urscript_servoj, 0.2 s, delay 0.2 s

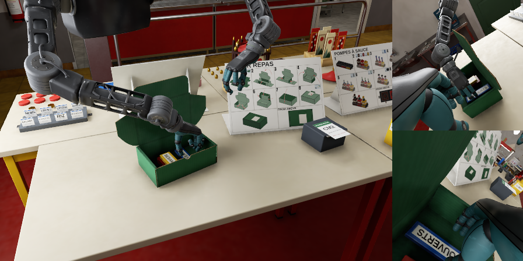R joints 56 25 -86 74 89 -42 -46, 515 -12 855, 1 -1 -100, 12 99 -1, 47, tips 15 16 124, 24 77 125, 6 77 125, -10 40 66. L joints 97 45 -118 83 -37 55 95, 545 183 1048, 0 -7 -100, 12 99 -7, 30, tips 15 -24 125, 24 -69 125, 6 -69 125, -10 -40 66. Torso joints 474. Base. Camera 1238 -548 1474, -67 53 -51, 63 77 -3
servoj([0.9715, 0.4442, -1.5036, 1.2974, 1.5555, -0.7321, -0.8082]) # right
rq_move(131) # right
set_thumb([0.015, 0.016, 0.124]) # right
set_index([0.024, 0.077, 0.125]) # right
set_middle([0.006, 0.077, 0.125]) # right
set_ring([-0.010, 0.040, 0.066]) # right
servoj([1.7000, 0.7911, -2.0678, 1.4524, -0.6398, 0.9585, 1.6623]) # left
rq_move(174) # left
set_thumb([0.015, -0.024, 0.125]) # left
set_index([0.024, -0.069, 0.125]) # left
set_middle([0.006, -0.069, 0.125]) # left
set_ring([-0.010, -0.040, 0.066]) # left
set_torso([0.474])
set_base([0.000, 0.000, 0.0000])

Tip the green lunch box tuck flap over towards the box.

servoj([1.0943, 0.5275, -1.5019, 1.4837, 1.5471, -0.8144, -0.6528]) # right
rq_move(132) # right
set_index([0.024, 0.078, 0.125]) # right
set_middle([0.006, 0.078, 0.126]) # right
set_ring([-0.010, 0.040, 0.065]) # right
servoj([1.7010, 0.7911, -2.0679, 1.4530, -0.6401, 0.9589, 1.6633]) # left
set_thumb([0.015, -0.025, 0.124]) # left
set_index([0.024, -0.070, 0.126]) # left
set_ring([-0.010, -0.040, 0.067]) # left
set_base([0.000, 0.000, -0.0001])
